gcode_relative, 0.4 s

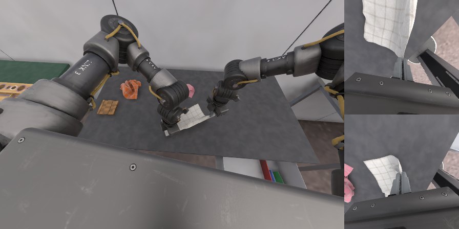R 485 -137 952, 0 1 -100, -83 -56 0, 2. L 335 68 952, 0 -1 -100, -83 -56 0, 2. Base. Head 12 60. Camera 116 14 1524, 49 10 -87, 21 -98 0

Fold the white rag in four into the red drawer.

T1 G91 G1 X-10.1 Y-7.0 Z-10.7 A0.0 B0.0 C0.0 S0.2
T2 G91 G1 X-10.1 Y-7.5 Z-10.0 A0.0 B0.0 C0.0 S0.4
